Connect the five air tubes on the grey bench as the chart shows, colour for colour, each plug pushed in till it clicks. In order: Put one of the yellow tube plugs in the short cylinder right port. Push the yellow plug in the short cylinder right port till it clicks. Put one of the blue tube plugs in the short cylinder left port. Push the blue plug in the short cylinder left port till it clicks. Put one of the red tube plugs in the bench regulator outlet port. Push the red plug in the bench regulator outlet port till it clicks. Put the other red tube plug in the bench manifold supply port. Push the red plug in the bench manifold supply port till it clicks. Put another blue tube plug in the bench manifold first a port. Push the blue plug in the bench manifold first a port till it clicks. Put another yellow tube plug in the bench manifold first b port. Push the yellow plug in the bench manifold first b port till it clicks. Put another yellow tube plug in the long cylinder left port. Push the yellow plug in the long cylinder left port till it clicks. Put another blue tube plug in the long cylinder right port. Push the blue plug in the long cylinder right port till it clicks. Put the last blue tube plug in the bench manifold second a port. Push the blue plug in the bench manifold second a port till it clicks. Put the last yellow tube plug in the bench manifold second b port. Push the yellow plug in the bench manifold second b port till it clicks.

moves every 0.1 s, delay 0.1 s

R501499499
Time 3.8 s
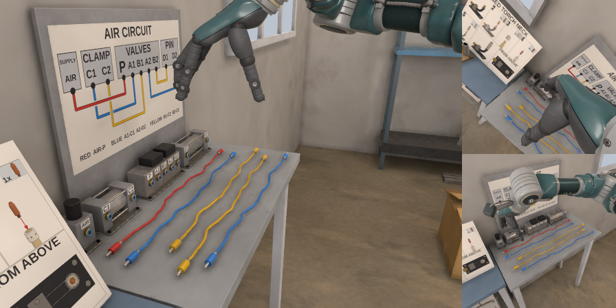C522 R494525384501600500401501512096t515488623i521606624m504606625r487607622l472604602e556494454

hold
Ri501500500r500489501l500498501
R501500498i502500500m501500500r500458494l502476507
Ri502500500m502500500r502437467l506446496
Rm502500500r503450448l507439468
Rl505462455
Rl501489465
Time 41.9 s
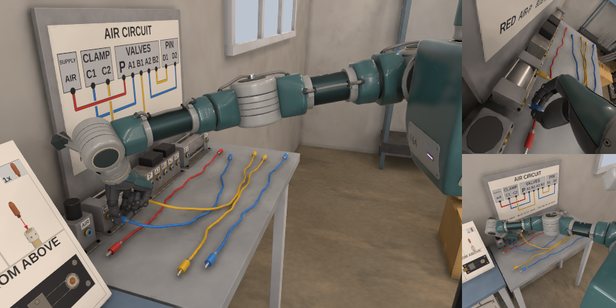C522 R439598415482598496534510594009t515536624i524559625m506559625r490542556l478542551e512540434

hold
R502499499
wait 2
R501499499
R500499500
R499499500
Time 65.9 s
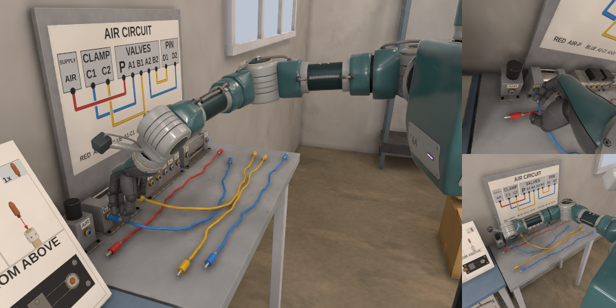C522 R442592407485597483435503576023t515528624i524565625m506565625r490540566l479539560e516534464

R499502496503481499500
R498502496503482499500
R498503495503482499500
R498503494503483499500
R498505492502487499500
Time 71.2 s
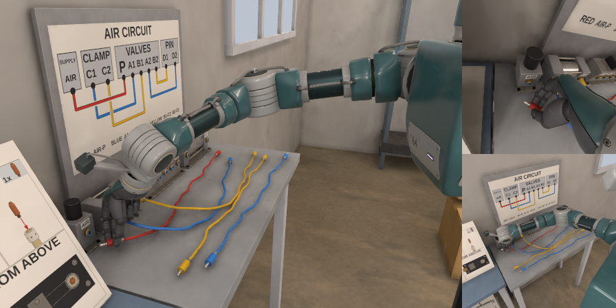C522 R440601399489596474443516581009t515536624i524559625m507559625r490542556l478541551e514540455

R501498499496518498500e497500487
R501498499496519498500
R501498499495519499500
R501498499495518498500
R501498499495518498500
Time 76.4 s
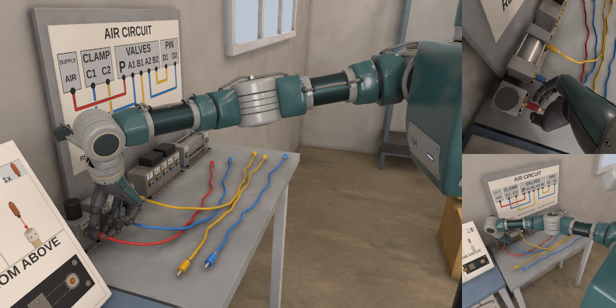C522 R434598399466589470538543582020t514529624i524565625m506564625r490541564l478539557e512540436

R508501497498511502500l500500502
R507501496498512502500r500499501
R506501496498511503500e504520496
R504501498499507502500l501500501e505522494
hold
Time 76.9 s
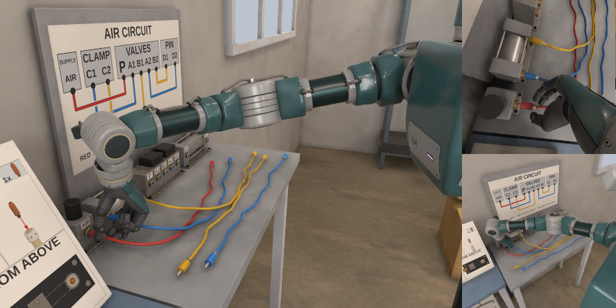C522 R437598398456586474552548571020t514529624i524565625m506564625r490540566l478539559e513545439

hold
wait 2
Rt501502500i500497500m500497500
Rt501504500i500495500m500495500
Ri500495500m500495500
Rt500504500i500495500m500495500
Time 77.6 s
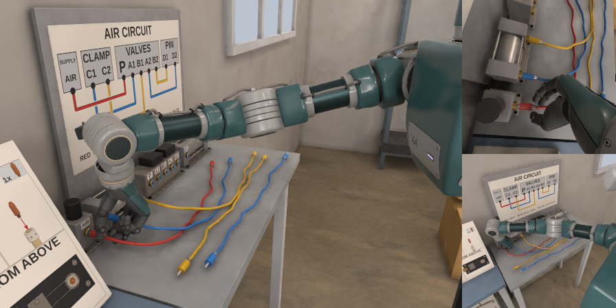C522 R437599398455586475553548569016t515531624i524562626m506562625r490540566l479539560e513547438

R501499500t500503500i500495500m500494500
Rt500503501i500494500m500494500
R501499499t500499500i500494500m500493499
Ri500494500m500492499
Ri500495499m500492498
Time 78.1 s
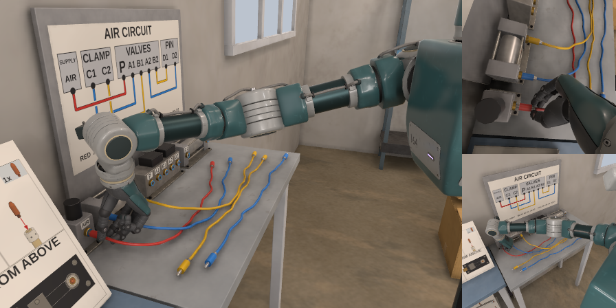C522 R438598398455586475553548569007t515533625i524554626m507557627r490540566l479539560e513547438

Ri499499499
Rt501512497i498495498m499494497r500500499l500500499
R498498500t502521494i497491497m498491495r500500497l500500497
R496497502t502527490i497488495m498488493
R494497503i497488495r500500497l501500497
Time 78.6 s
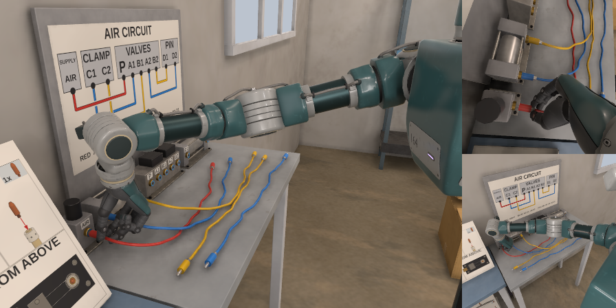C522 R438598398455586475553548570004t515533625i523551626m506552626r490540564l479539558e513547438

R492498503i497487495r500500497l501501498
R491499504t502520493i497490496m499491495r500500497l501501498e496490494
R490499504t502514496i498492497m500493497r500500497l500500498e497489496
Rt502511497i498493497m500495498r500501498l500500498e497492496
R492499503
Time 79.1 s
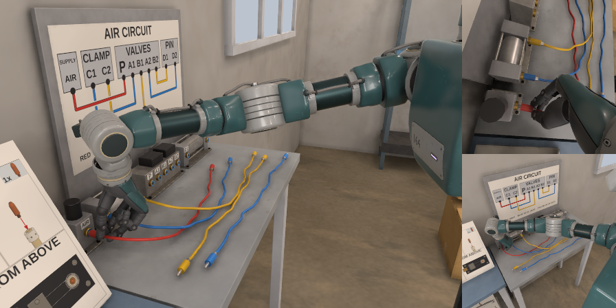C522 R437598398456586475553548570003t513534624i524551626m506552625r491540560l479540555e513544437

R493499502500501501500t505514496i498492497m499492496l500501500
hold
Rt508516496i497492497m500491496r499501500
R495499501t508514496i498493497m500492496
Rt507510498i498495498m500494497r500500501
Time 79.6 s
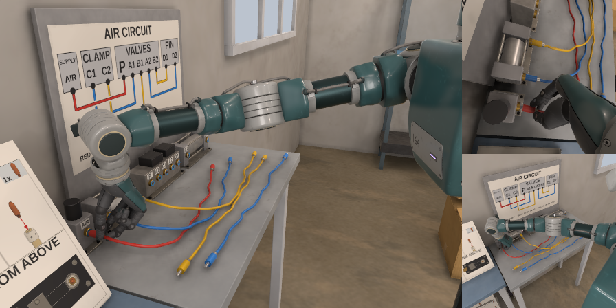C522 R436598399456586475554548569003t508534624i524550626m506553626r490541559l479541554e512543436

R494500503t508512498i498494498m499493497l500499501e498495498
R492500504t508510498i498495498r500500502l500499502e498492498
R492500504m499493497e497492496
R492500503r500500502e498493494
R491500503
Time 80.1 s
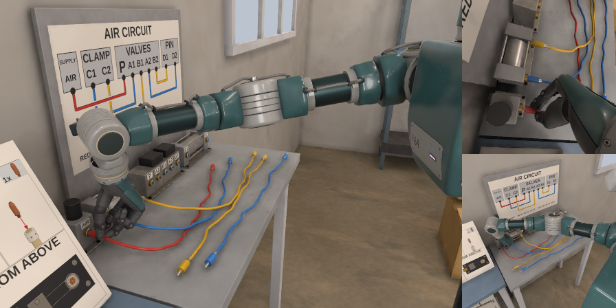C522 R435598400456586475554548570002t505534624i523548625m507553626r490541561l478540556e512541437

R491500503
R491500503
R491499502
R492500503
R493502504
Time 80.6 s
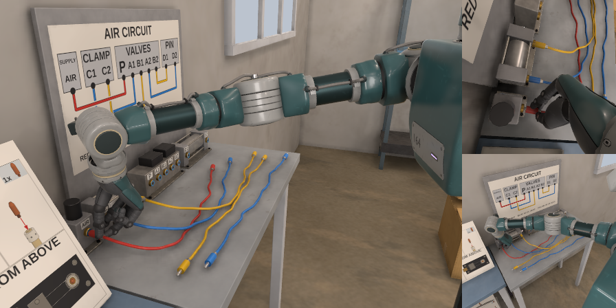C522 R434597400456586475554548570001t504535623i523547625m507554627r490541562l478540556e512540435

R493503503
R493503501
R495502499
R495500498
R495500499
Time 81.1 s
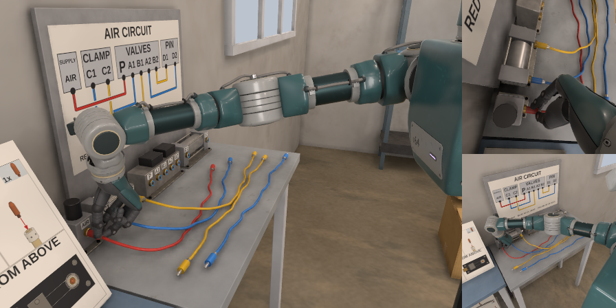C522 R433597401455586475554548569000t504535623i523546624m507554627r490541562l478540556e512540435

R496501500
hold
Rt505510498l501500501
hold
Rt503510498
R497502500
R501502498t503509498i501500500
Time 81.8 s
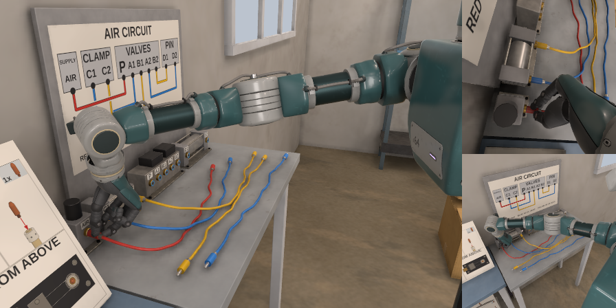C522 R433597401455586475554548569001t509535624i523545624m507555627r490541562l479540557e512540435

R506503496i501503501m499490496
R508503495
R509502495t506510498i500501500
hold
hold
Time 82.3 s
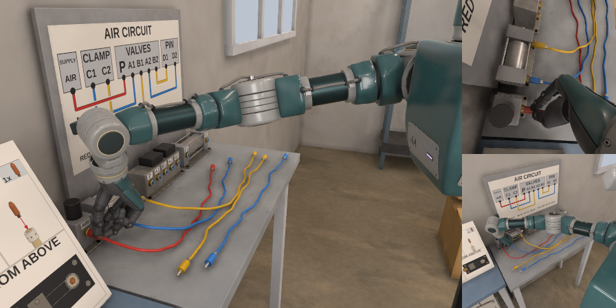C522 R434597401454586476554548569000t512534625i522543623m507554627r490541562l479540557e512541439

R502502497t502507498i502506502m500497497r500500501
R500502498t501500499i503514503m500506498r500500502l500500502
Rt501495499i502520503m500513500r500499503
R502501499t501494499i501519501m500511499r500500502
R507493501t501494500i500514500m499507500r500500502l500499501e502509505
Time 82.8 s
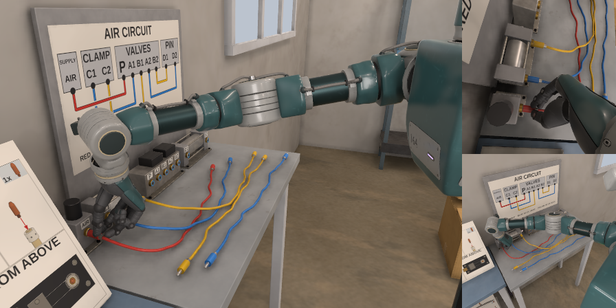C522 R435597400455586475553548569007t515534624i524553625m507558625r490541564l479540558e512541438

R514483505501499500500t500499501i500503500m499499500e504515513
R521476513502494500500t500499500i500502500m500501500e506514526
R524474520504489500500e507505536
R524480528505485500500i500501500e508499542
R522489532506482499500
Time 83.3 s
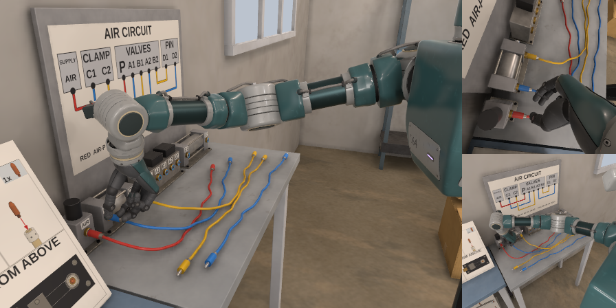C522 R442589405457586474547546575022t515529624i524565625m506565625r490541566l479539559e514546450

R520495533506481499500
R518497531506481499500
R517498530506481499500
R516498529506482499500
R515498528506482499500
